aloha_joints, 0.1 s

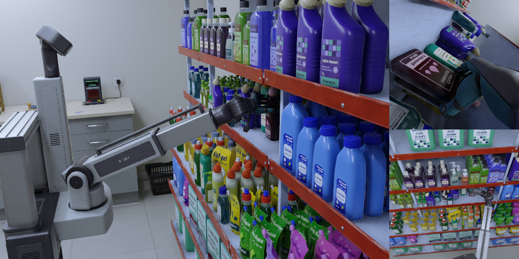R joints 19 113 206 71 -66 -146, 834 -79 463, 99 7 -14, -7 100 0, 88, tips 15 -3 122, 22 101 120, 4 98 123, -13 98 119, -28 96 102. Torso joints 513. Base. Camera 167 -1565 832, 21 94 -27, 97 -23 -4
[0.330, 1.972, 0.206, 1.244, -1.149, -2.556, 0.95, 0.015, -0.003, 0.122, 0.022, 0.101, 0.120, 0.004, 0.098, 0.123, -0.013, 0.098, 0.119, -0.028, 0.096, 0.102, 0.513, 0.000, 0.000, 0.000]

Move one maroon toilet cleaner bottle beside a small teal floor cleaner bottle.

[0.331, 1.972, 0.206, 1.245, -1.149, -2.556, 0.88, 0.015, 0.002, 0.122, 0.022, 0.098, 0.120, 0.004, 0.099, 0.123, -0.013, 0.093, 0.119, -0.028, 0.091, 0.104, 0.513, 0.000, 0.000, 0.000]
